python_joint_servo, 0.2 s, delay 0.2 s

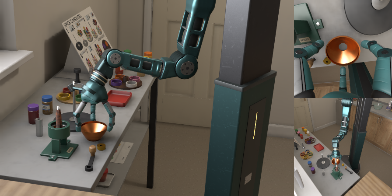R joints -58 4 102 15 -67 157, 267 345 57, 1 2 -100, -18 -98 -2, 104, tips 0 -62 153, 51 30 152, -51 29 153. Torso joints 751. Base. Camera -842 1385 774, 60 -71 -38, -76 -65 4
arm.servo_j([-1.004, 0.070, 1.779, 0.270, -1.175, 2.733])
arm.gripper.move(0.104)
arm.move_thumb(0.000, -0.062, 0.153)
arm.move_index(0.051, 0.030, 0.152)
arm.move_middle(-0.051, 0.029, 0.153)
torso.move(0.751)
base.move(0.000, 0.000, 0.000)

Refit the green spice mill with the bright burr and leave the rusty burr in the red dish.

arm.servo_j([-0.999, -0.024, 2.081, 0.306, -1.147, 2.697])
arm.gripper.move(0.108)
arm.move_thumb(0.000, -0.061, 0.153)
arm.move_index(0.054, 0.031, 0.152)
arm.move_middle(-0.054, 0.031, 0.152)
